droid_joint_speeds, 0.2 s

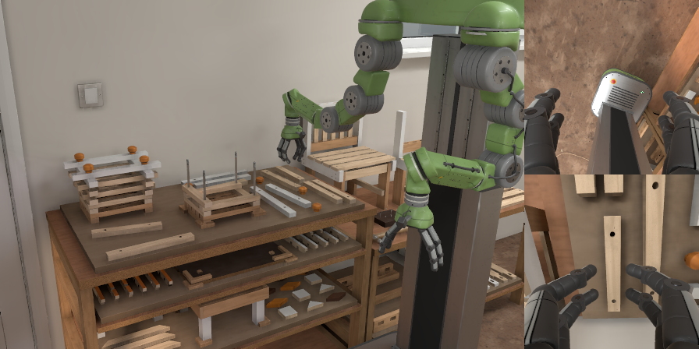R joints 92 19 25 56 137 124 45, 61 -705 104, 0 0 -100, 100 0 0, 36, tips 19 -26 146, 18 26 146, -18 26 147, -18 -26 147. L joints -2 -48 38 117 129 135 -118, 264 190 110, 0 0 -100, 34 -94 0, 126, tips 18 74 147, 18 -74 147, -18 -74 147, -18 74 147. Torso joints 789. Base. Camera 1238 1080 770, -47 -82 -33, -87 50 1

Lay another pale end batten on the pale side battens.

[-0.01, 0.07, -0.23, -0.06, 0.19, -0.33, 0.21, 0.71, 0.000, 0.000, 0.000, 0.000, 0.000, 0.000, 0.000, 0.000, 0.000, 0.000, 0.000, 0.000, 0.00, 0.00, 0.00, 0.00, 0.00, 0.00, 0.00, 0.00, 0.000, 0.000, 0.000, 0.000, 0.000, 0.000, 0.000, 0.000, 0.000, 0.000, 0.000, 0.000, 0.000, 0.000, 0.000, 0.00]
